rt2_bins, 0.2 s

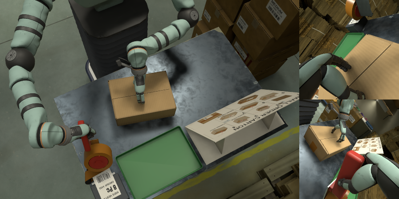R 573 -342 1055, 5 0 -100, 5 100 0, 15, tips 18 25 104, 15 54 105, 4 52 104. L 458 -71 916, 1 -1 -100, -96 28 -1, 60, tips 13 -3 104, 17 -74 106, 4 -77 105. Base. Camera 912 -281 2092, -32 19 -93, 46 89 2

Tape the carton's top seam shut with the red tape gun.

0 133 128 143 129 133 129 254 128 128 128 128 128 128 128 128 128 128 128 128 128 128 128 58 128 128 128 128 128 128 128 128 128 128 128 128
